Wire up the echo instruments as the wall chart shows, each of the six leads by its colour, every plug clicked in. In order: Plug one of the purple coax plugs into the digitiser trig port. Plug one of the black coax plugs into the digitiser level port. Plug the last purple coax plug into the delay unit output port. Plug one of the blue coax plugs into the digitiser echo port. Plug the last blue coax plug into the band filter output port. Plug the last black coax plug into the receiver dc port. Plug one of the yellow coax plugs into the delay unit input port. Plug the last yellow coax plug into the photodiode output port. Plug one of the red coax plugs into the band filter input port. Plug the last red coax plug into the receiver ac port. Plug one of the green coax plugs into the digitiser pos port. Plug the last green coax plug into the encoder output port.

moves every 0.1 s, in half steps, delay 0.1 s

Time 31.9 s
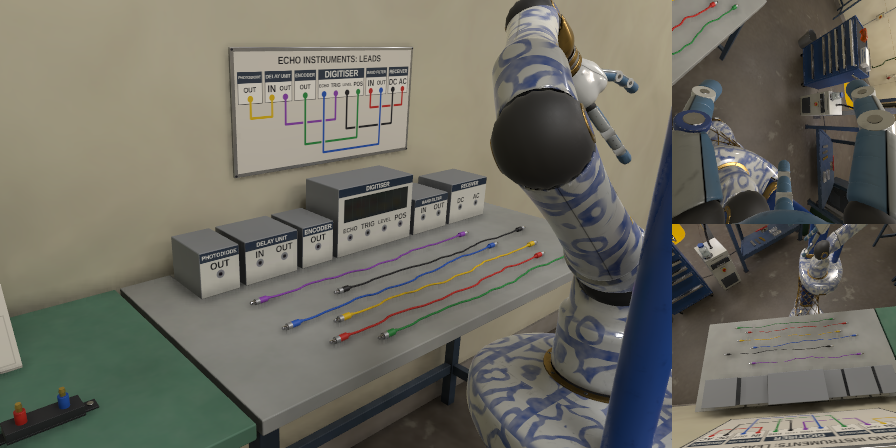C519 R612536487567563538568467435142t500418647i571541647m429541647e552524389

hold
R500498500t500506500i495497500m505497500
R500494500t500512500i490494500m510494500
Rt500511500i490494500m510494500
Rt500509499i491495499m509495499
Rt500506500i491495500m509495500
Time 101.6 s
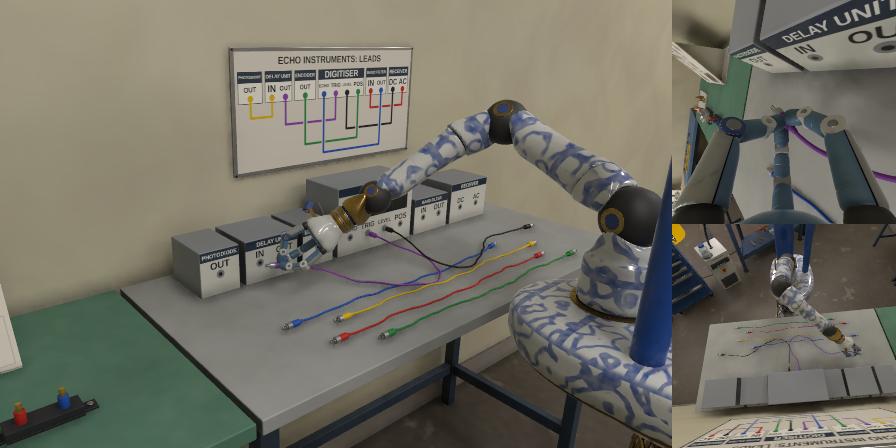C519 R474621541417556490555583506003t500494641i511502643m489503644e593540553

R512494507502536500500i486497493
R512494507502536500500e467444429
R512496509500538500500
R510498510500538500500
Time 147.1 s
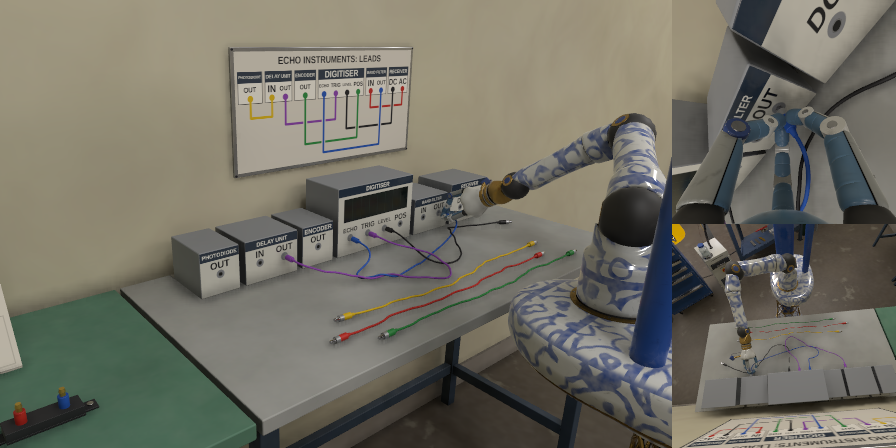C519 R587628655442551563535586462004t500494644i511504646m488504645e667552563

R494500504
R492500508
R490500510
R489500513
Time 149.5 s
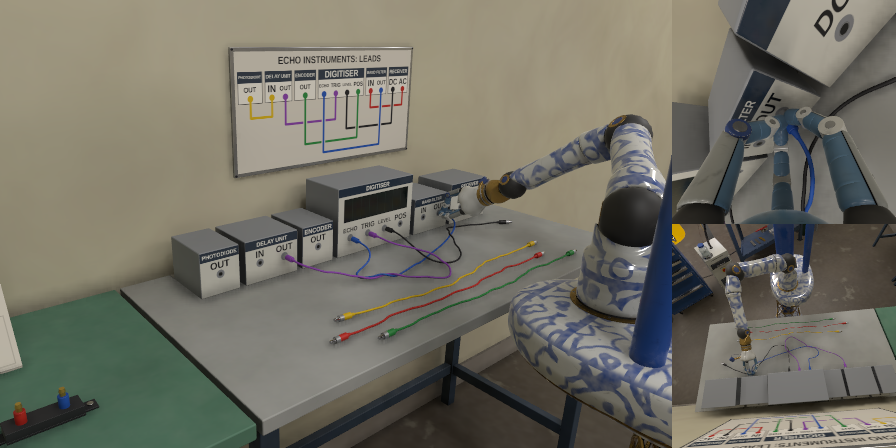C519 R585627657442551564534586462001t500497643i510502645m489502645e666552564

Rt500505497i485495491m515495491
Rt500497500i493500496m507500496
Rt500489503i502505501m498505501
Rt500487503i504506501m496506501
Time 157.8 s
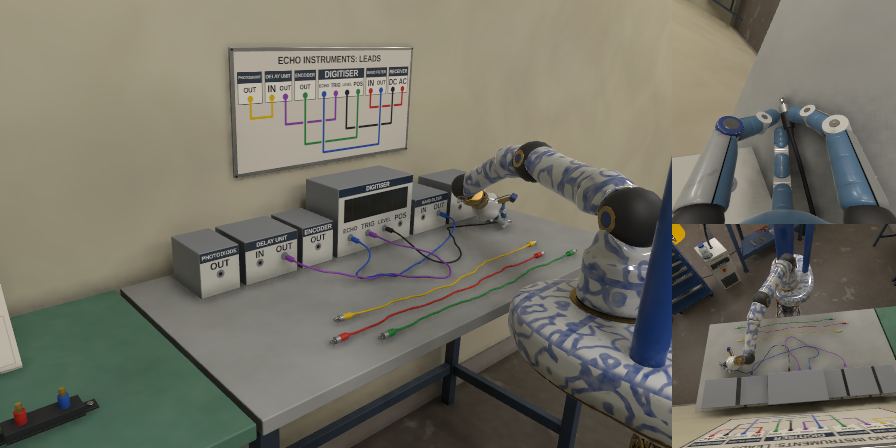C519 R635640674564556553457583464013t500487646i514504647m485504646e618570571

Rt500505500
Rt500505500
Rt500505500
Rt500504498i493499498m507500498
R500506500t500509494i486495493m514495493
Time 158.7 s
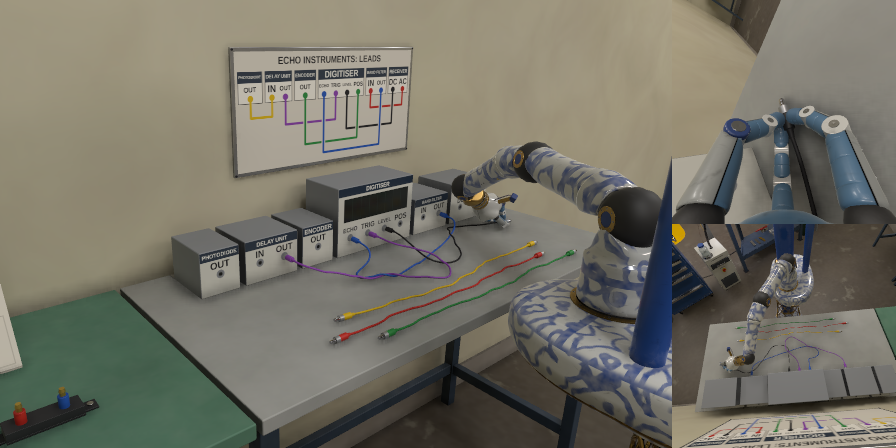C519 R635640674564556553457583464007t500493645i513504645m487503645e618570571

Rm517495491
R498502500
R496490498i483491490m513501494
R496472496
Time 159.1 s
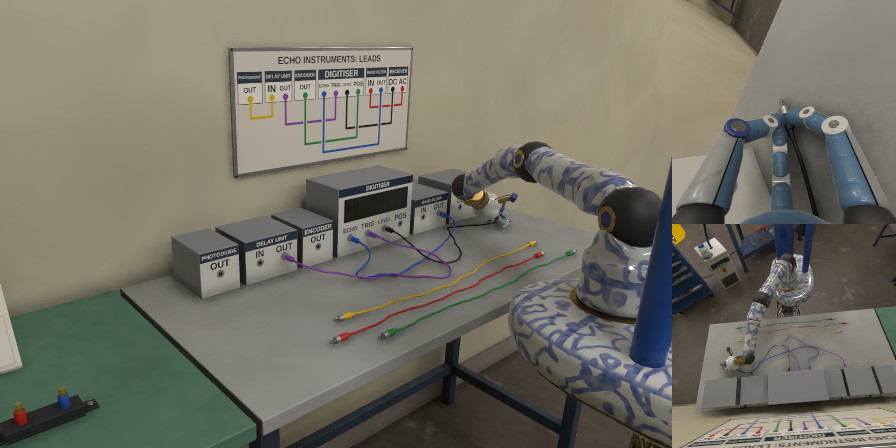C519 R635639674564556553457583464002t500495644i511505645m489501644e618569571

R492450494500490500500t500508495i486491491m513500494
R490438492500480500500t500505498i489496494m510498496
R488438491500470500500t500505497i488495493m511497495
R485448489498464500500t500507496i486494492m512496493
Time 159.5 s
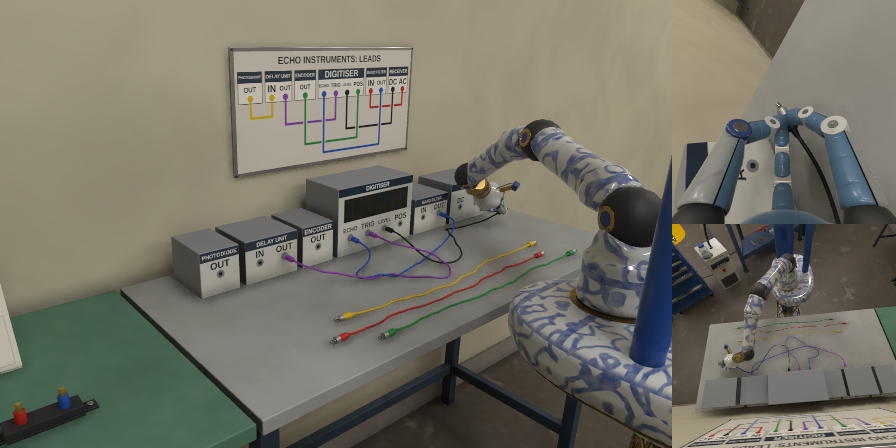C519 R632627673556556562463583458002t500497644i511504645m489503644e621551568

R487464487498462500500t500508495i484493491m514495492
R489478486500462500500t500509495i483493490m515495491
R489486488500462500500
R489490488498462500500
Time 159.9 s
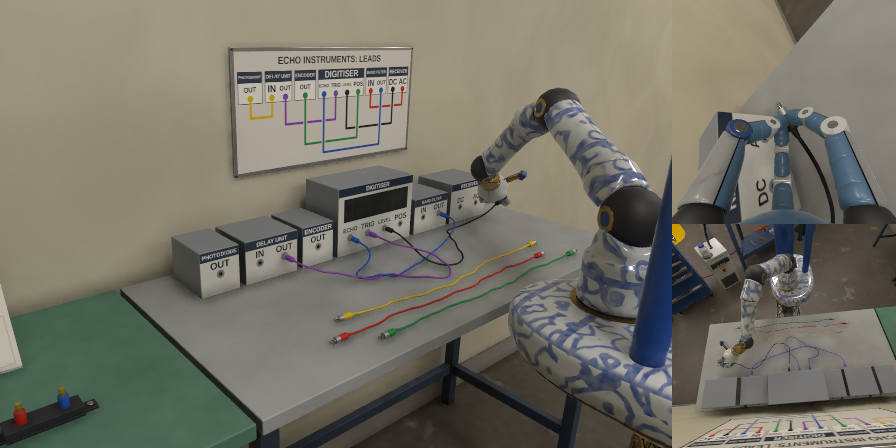C519 R629621671536555575477583450001t500497643i511505645m489503644e625536562

R489494486500462500500t500508495
R491496486500462500500
R489498488500462500500
R492500490500462498500
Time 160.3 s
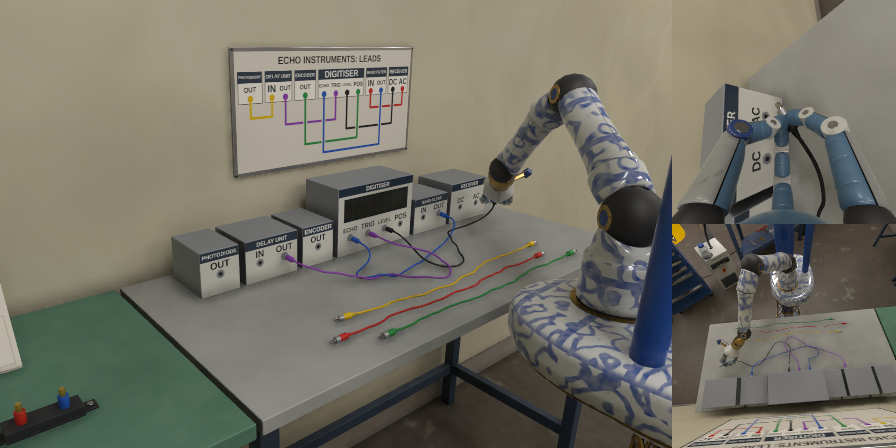C519 R626620668514555582493583445001t500497643i511505645m489503644e632530559

R492500490500460500500
R490500490500460500500
R490500490502460500500
R490502492502460500500
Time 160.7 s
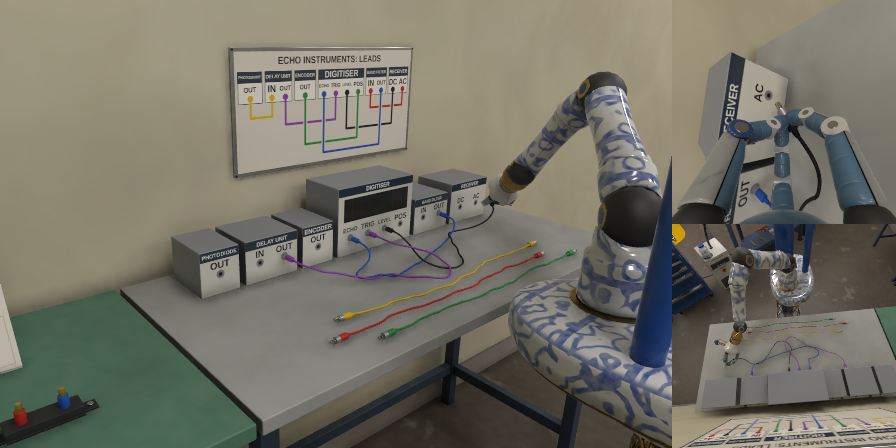C519 R622621666490555583510583445001t500497643i511505645m489503644e649530558

R490502494502460502500
R488502497502460502500
R488504499502460502500
R486508501502460502500
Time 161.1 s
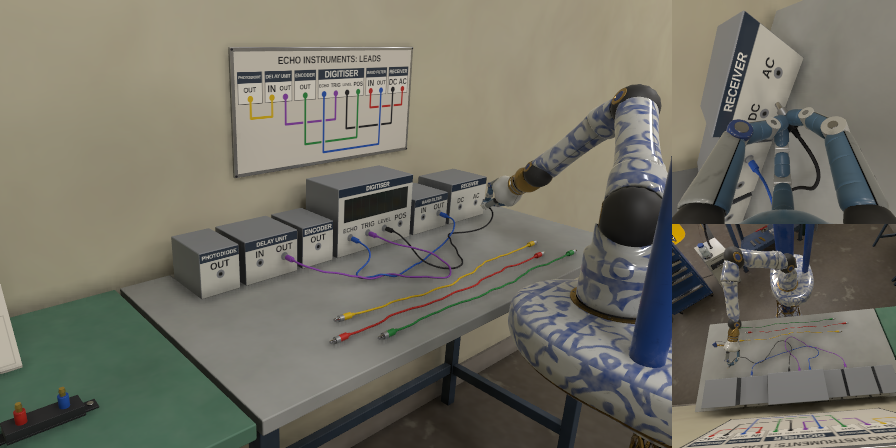C519 R619622664467555577526583451001t500498643i511505645m489503644e668539557

R486510503504462502500
R484514507504464502500
R482518511502470502500
R481522515502474502500
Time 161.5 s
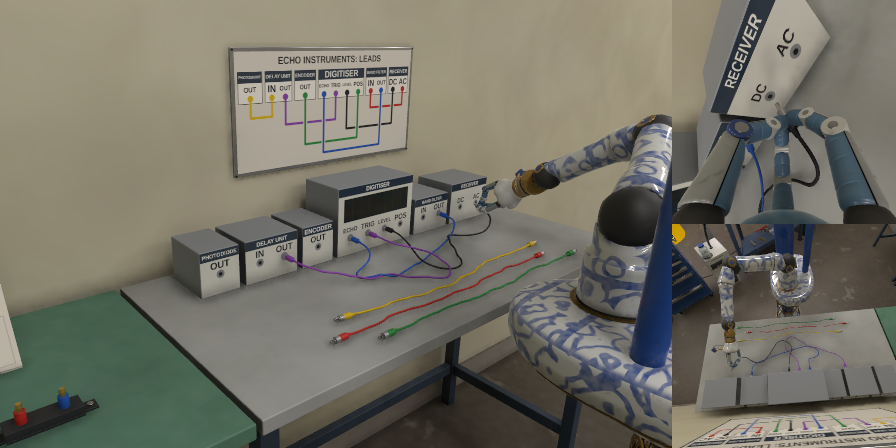C519 R614625664448554566538584461001t500498643i511505645m489503644e679555557

R481522515502480502500
R487518513502486502500
R490510506
hold
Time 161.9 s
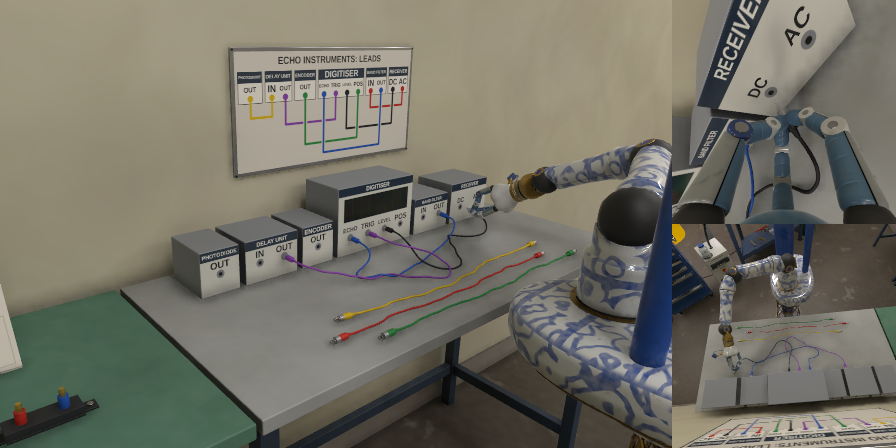C519 R611629667441553560541584466001t500498643i511505645m489503644e679566560

R500500500
hold
hold
R498498502498500496500
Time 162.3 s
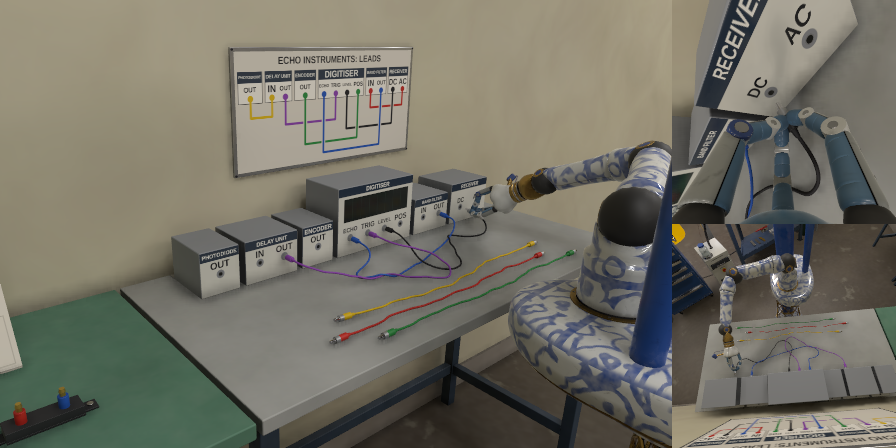C519 R611629667441553561541585466001t500497643i511505645m489503644e679566560

R496496506494500492500
R494494508494500492500
R494494506494498492500
R496494506494498492500
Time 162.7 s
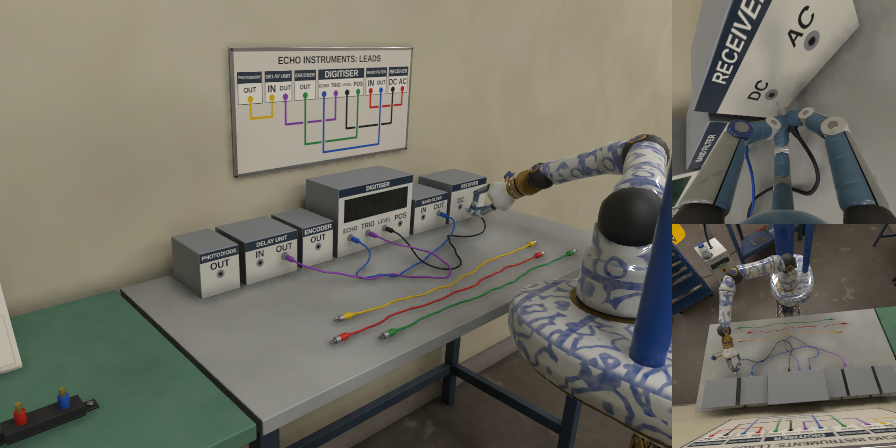C519 R610628668443559558546581463001t500498643i511505645m489503644e675562562

R494494508494500492500
R494494508494500494500
R494494508496500494500
R494498506
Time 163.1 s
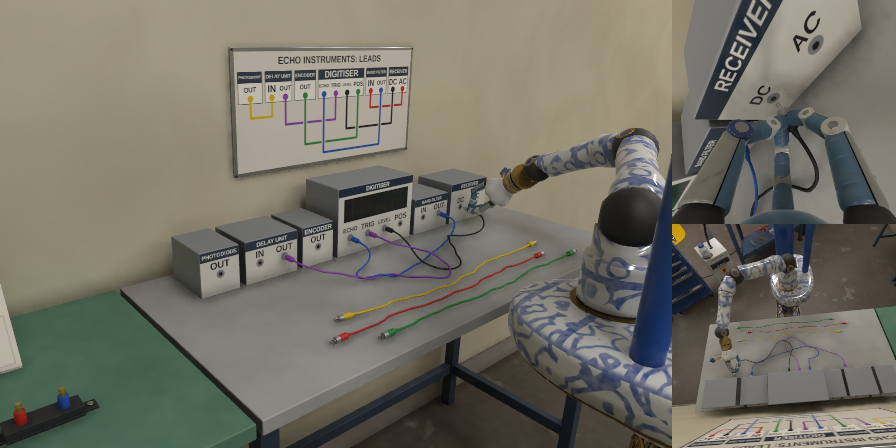C519 R609627670446564555549577459001t500498643i511505645m489503644e669559564

R492500506
R494500506
R494500506
R494500504
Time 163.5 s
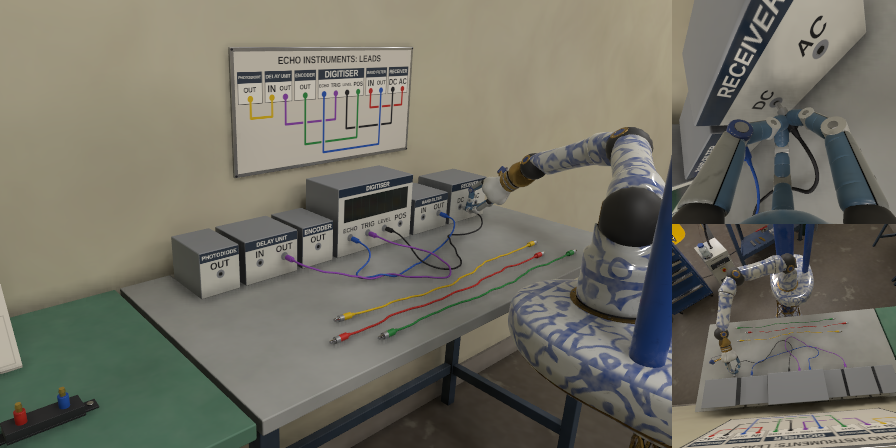C519 R607627671446564555550577459001t500498643i511505645m489503644e667560565

R496500504
R496498504
R496498506
hold
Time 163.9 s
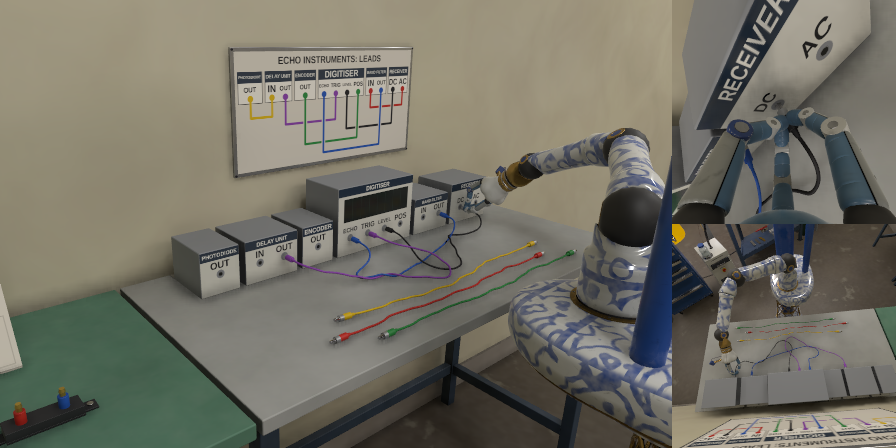C519 R607627672446564555550576459001t500498643i511505645m489503644e666560565

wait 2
Rt500505496i485493491m514495492
Rt500497500i493497496m507499497
Rt500486503i503503500m498505501
Rt500484503i507505501m494507502
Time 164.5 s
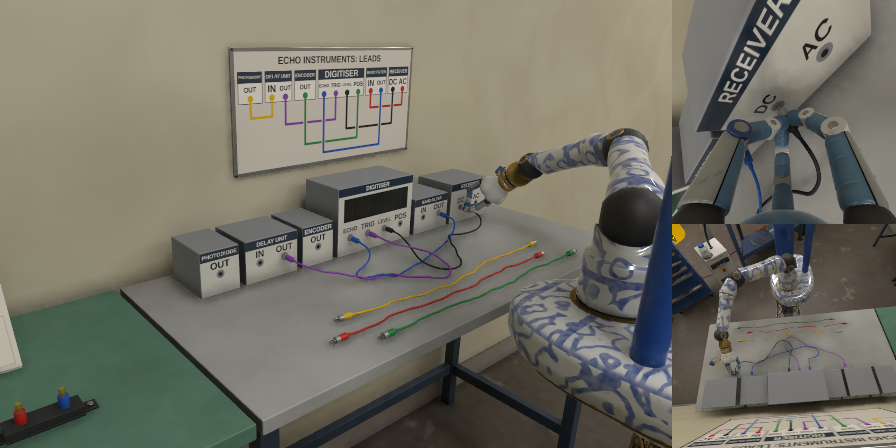C519 R607627672446564555550576459003t500496643i511505645m489503644e666560566

Rt500486503i508506502m493508503
Rm494505502
Ri502501501m497502501
Rm499500500
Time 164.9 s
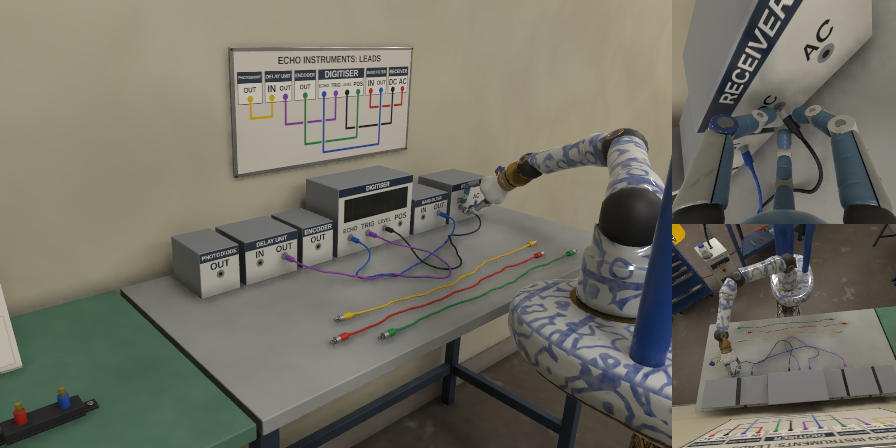C519 R606627673446564555550577459025t500480646i518511647m482511647e666560566

R500502498502504502500m500499500
R502510496506512506500
R504514494508516508500
R504514494508516508500
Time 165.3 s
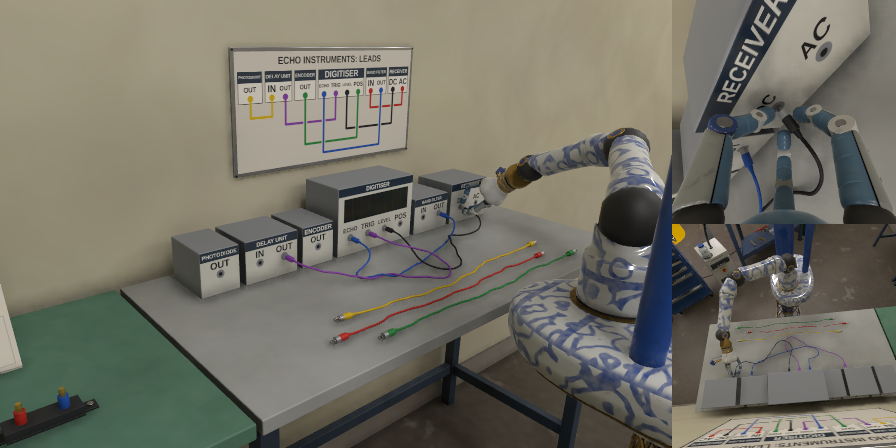C519 R607629672448561560545579459025t500480647i518510647m482510647e668559565

R502510494504512506500
hold
hold
hold
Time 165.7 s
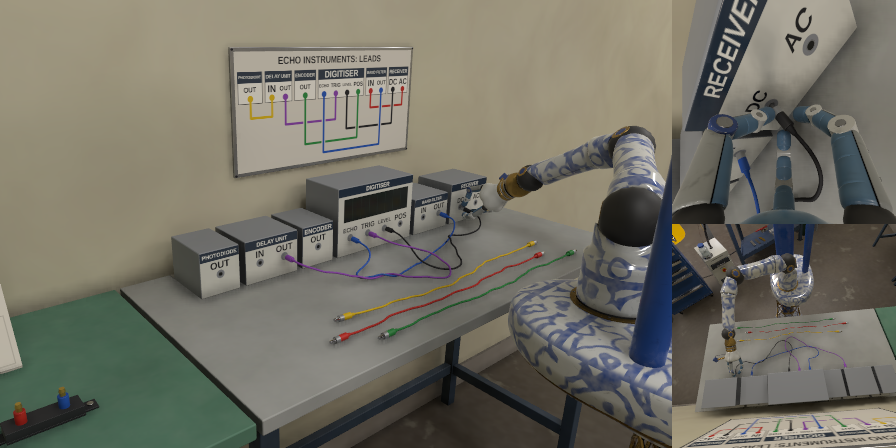C519 R607630671450558565540582458025t500480647i518510647m482510647e669559564

R500500500502500500500t500505500i495498500m505497500
Rt500504498i494497497m506497497
Rt500501500i498499500m502499500
Rt500502499i497498499m503498499
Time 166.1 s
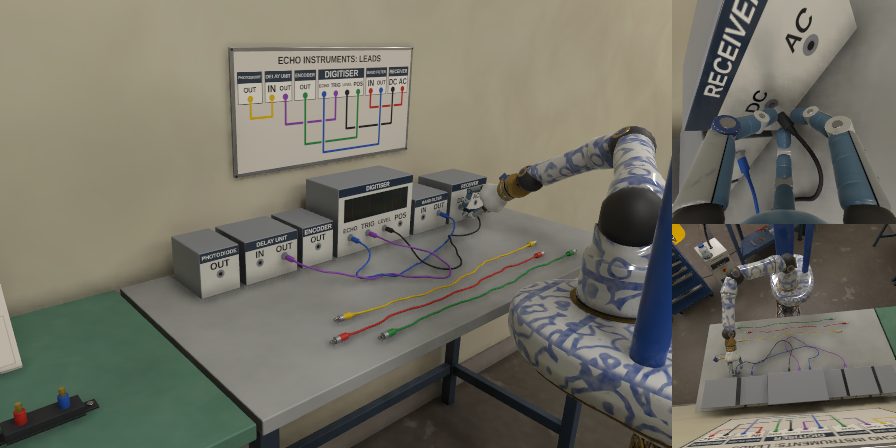C519 R607630671450557565540582459017t500483646i514508646m486508646e669559564

Rt500506498i493496497m507496497
Ri492495496
R500496500t500506498i492495496m508496496
R500490500t500507498i491495496m508496496
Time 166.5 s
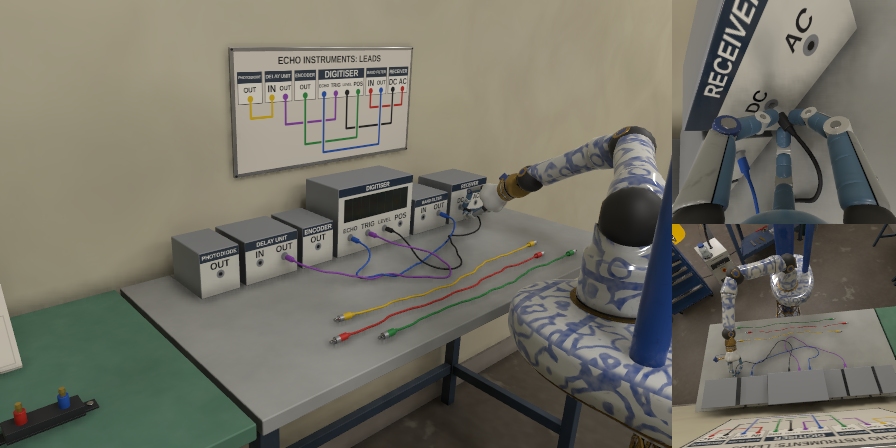C519 R607630671450557565540582459013t500485646i513507646m488507645e669559564

R500490500t500507497i490495495m509495495
R500494500t500507497i489494494m510495495
Ri488494493m511494494
Rt500507496i487493492m512494493
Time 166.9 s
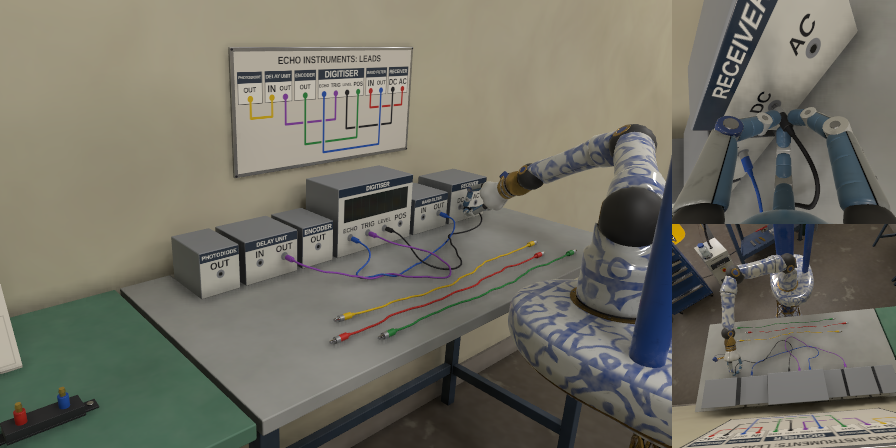C519 R607629671450557565540582459011t500487645i512507645m488506645e669558564

Rt500508496i486493492m513494493
Ri485493491m515494492
Rt500509495i484492490m515494491
R498500502t500510495i483492490m516493491
R494500508i482491489m517493490
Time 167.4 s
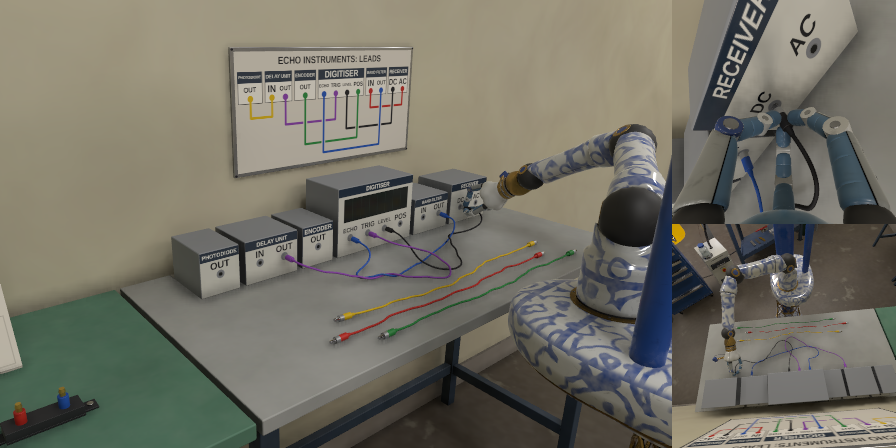C519 R607629671450557565540582459010t500488645i512507645m489506645e669558564

R491498512t500511494i481490488m518492489
R489500513t500511494i480490487m519491488
R489500513t500511494i479489487m520490488
R487500517i479488486
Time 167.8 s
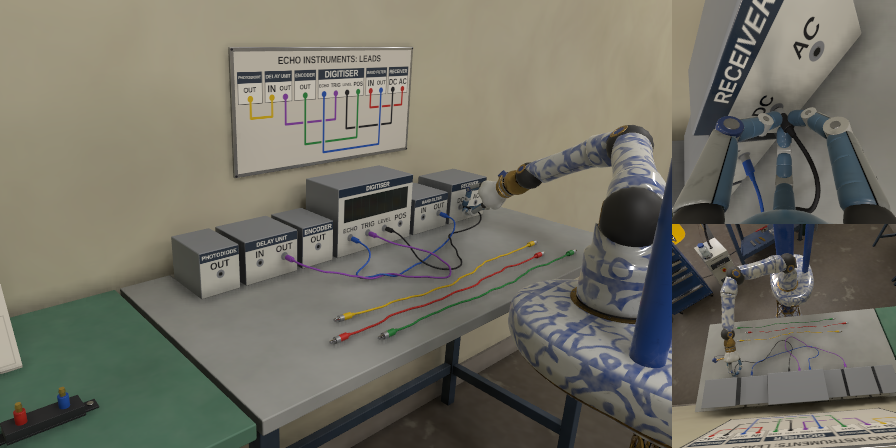C519 R606628673450557565540582459009t500489644i512508645m489507644e667559565

R485500517
Ri480488487m519490488
R492500506
R498500502
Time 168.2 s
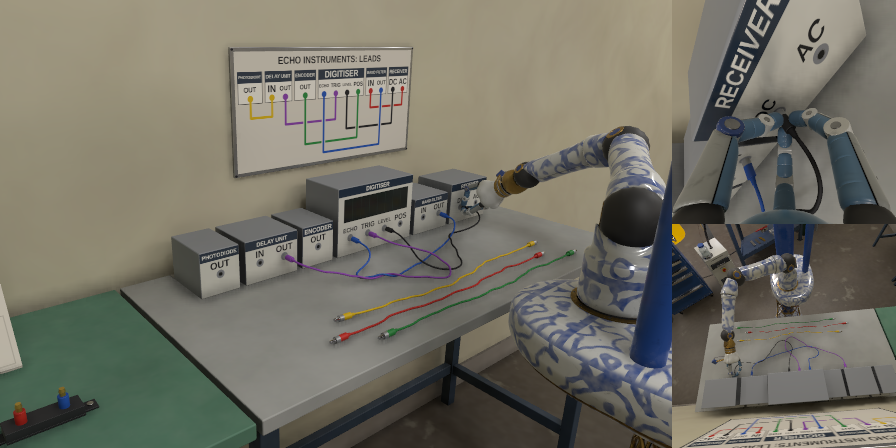C519 R605628674450557565540582459009t500491643i512509645m489508645e666559565

R500500498t500508496i479488486m520489487
R502500496
R502500496
Ri478489485m521492487
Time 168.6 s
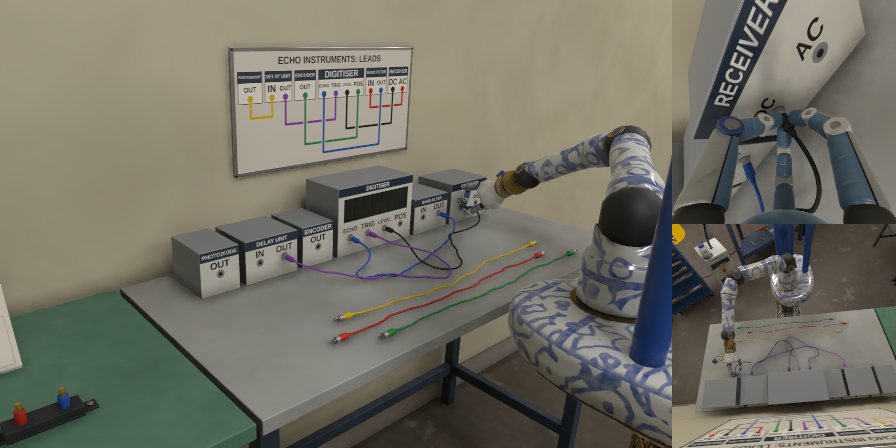C519 R605629673450557565540582459009t500489644i512508645m489506645e667559565

hold
R502498498
hold
Rt500506497i487494493m512496494
Rt500501500i499499500m501500500
R506496492t500499500i501500500m499500500
R515490483t500499500i501501500m499501500
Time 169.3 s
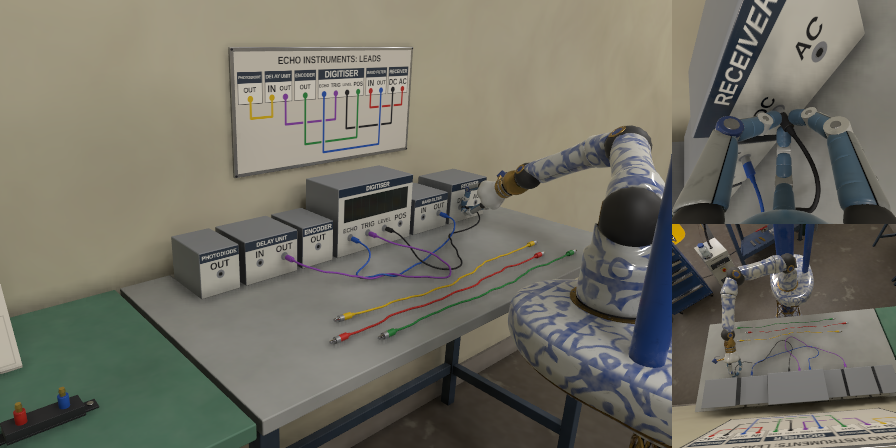C519 R606628673450557565540582459012t500488645i514508646m488506646e668558564

R523476473498506500500t500498499i501501499m499501499
R528458465498512502500t500497500i501502499m499501499
R528448461498520502500t500493501i505503500m495503500
R526444457498528500500t500493502i505503501m494504501
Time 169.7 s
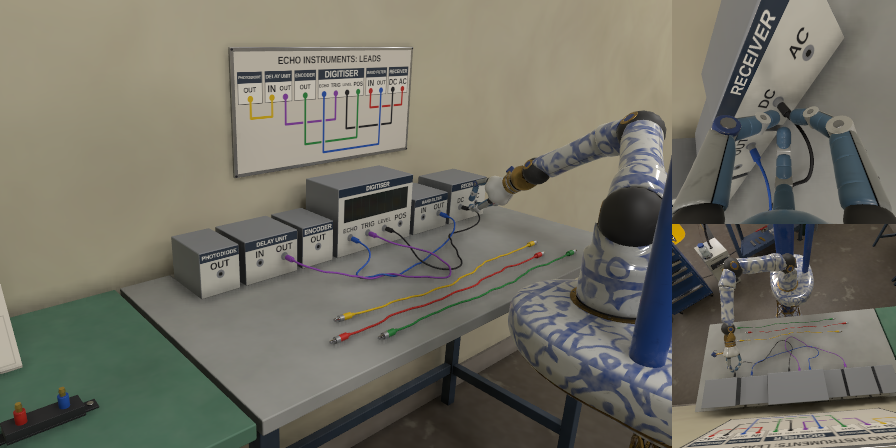C519 R612621666456557569535582455017t500484645i515509645m486508645e670545558

R522450453498534500500t500494501
R520468451498538502500t500496501m497502501e424398463
R518482451498538502500m498501501e418418468
R514488451500538500500e419434472
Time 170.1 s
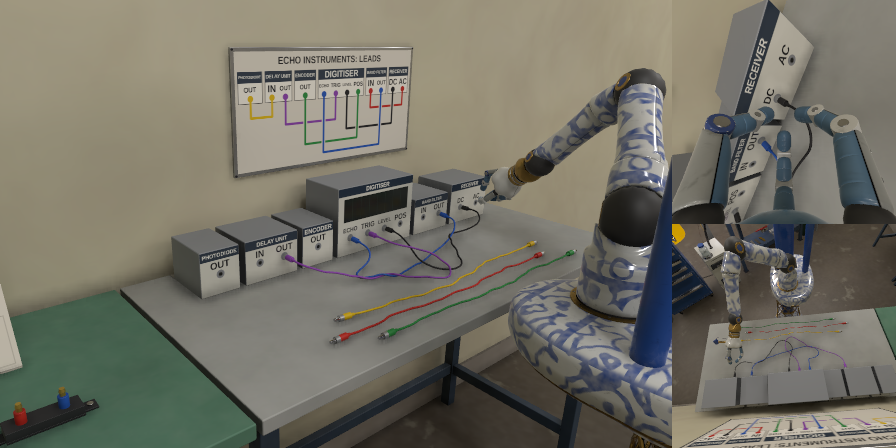C519 R617613655474557578520582447028t500478646i519511646m481511646e657523550

R512496451500538498500e419448474
R512500451498538498500i501500500
R512502451498540500500
R510502452498540500500
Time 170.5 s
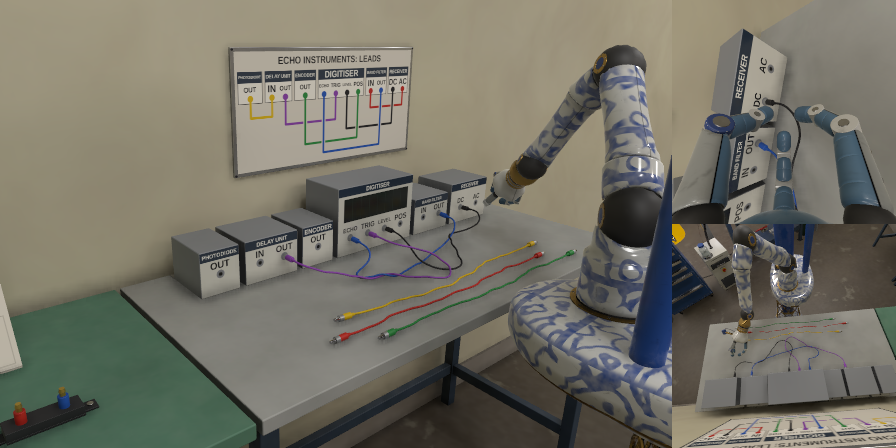C519 R620613644497557582504582443029t500478646i520511646m480511646e642514545

R510504452498538500500
R510504452500538500500
R510504452500540500500
R508504452498540500500
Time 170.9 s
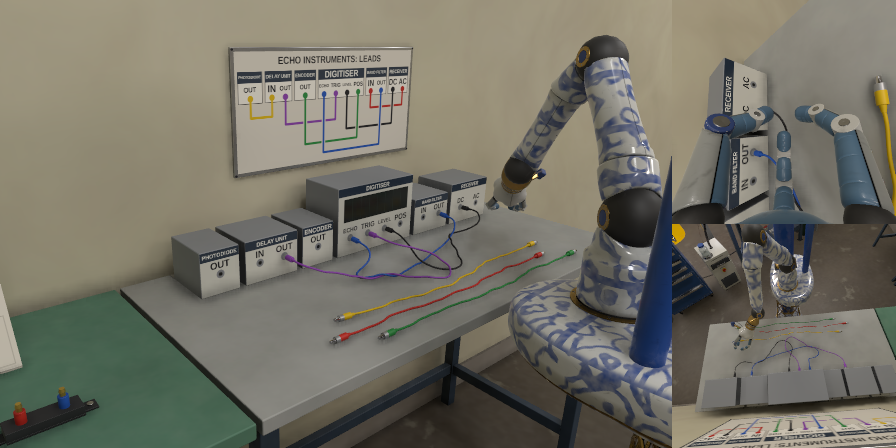C519 R624614633519558579487582444029t500478646i520512646m480511646e632511542

R508506452498538500500
R510508453498538498500
R512512457500538500500
R512518461500538500500
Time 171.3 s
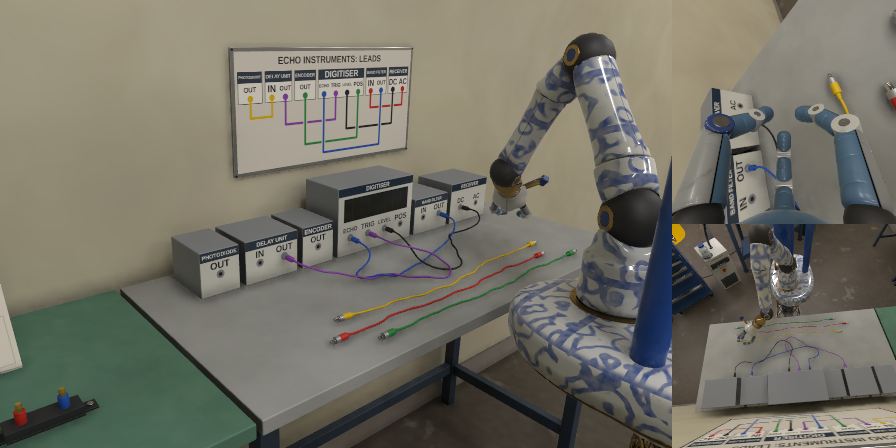C519 R627615623540558571471582450029t500478646i520511646m480511646e625511541

R513526467498538500500
R515534475500538500500
R517544487500532500500
R518552503500524500500
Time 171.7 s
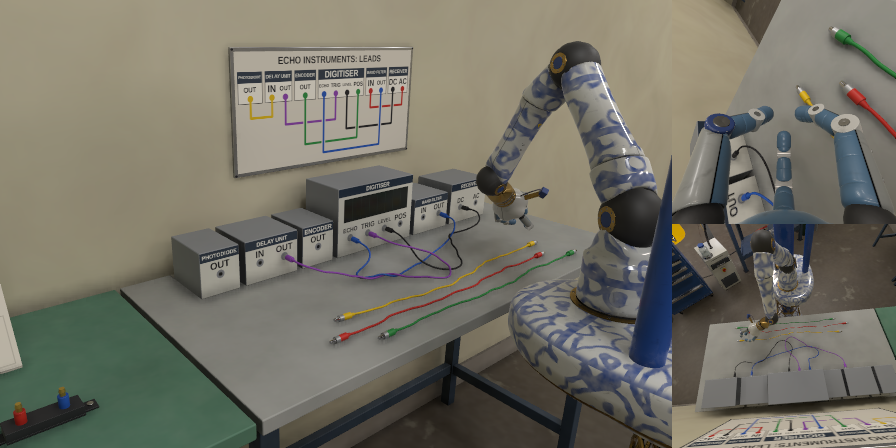C519 R631623617557558558459581459029t500478646i520512646m480511646e621517547

R517552511500518500500
R513540511500512500500
R508526508500508500500
hold
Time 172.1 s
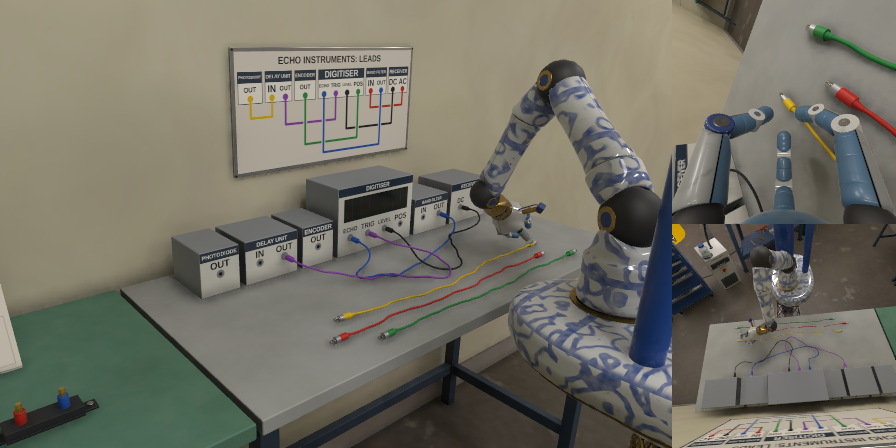C519 R635632619563558551455581463029t500478646i520512646m480511646e619525554

R502502500
hold
hold
R502500502
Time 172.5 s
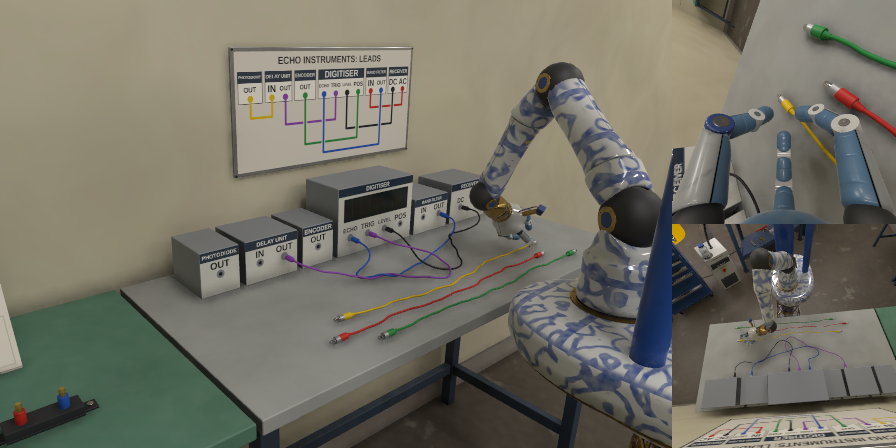C519 R635632619563558551455581463029t500478646i520512646m480511646e619525554

R504502504
R506502506
R508502508
R508502508
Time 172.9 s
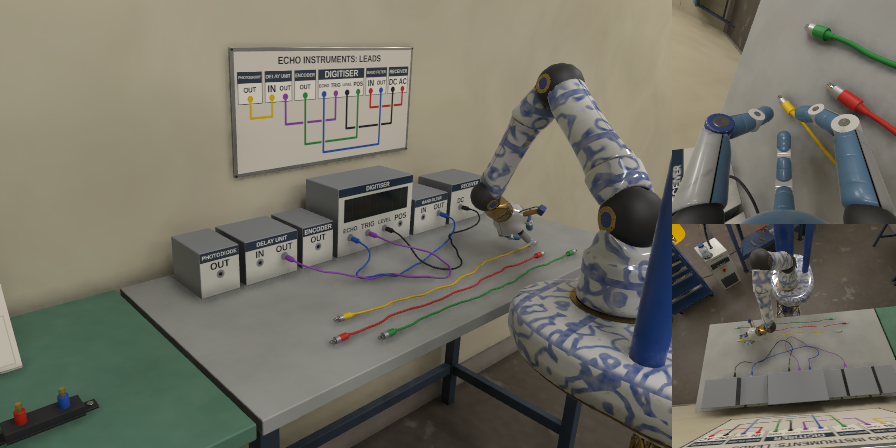C519 R636632620563558551455581463029t500478646i520512646m480511646e620526555

R506502508
R506502508
R508502506
R508502506
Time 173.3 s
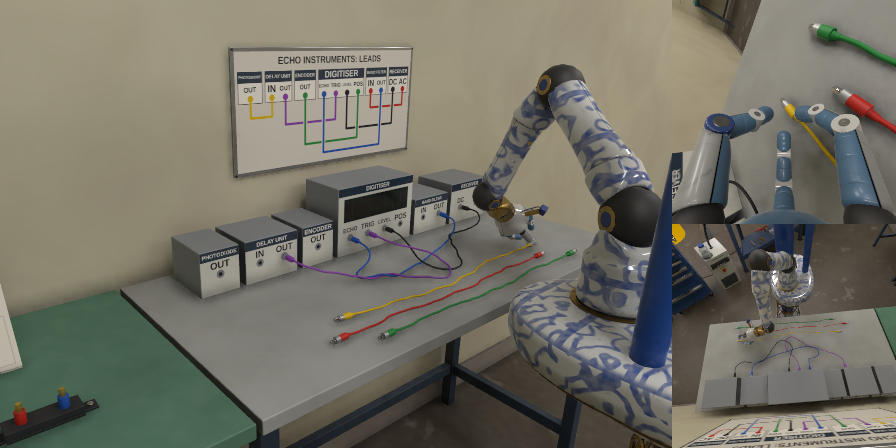C519 R638633622563558551455581463029t500478646i520512646m480511646e621526555

R508502508
R508502508
R508504506500498500500
R506504506
